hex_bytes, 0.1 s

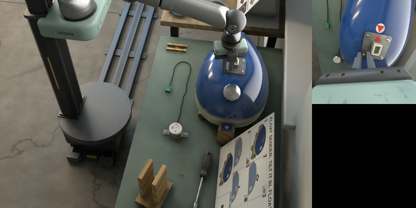R 218 1174 1049, 0 100 0, 100 0 9, 14. Camera 1399, -3 80 60, 100 4 0

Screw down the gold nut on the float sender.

7FD7FB7FE8028005F5DEB
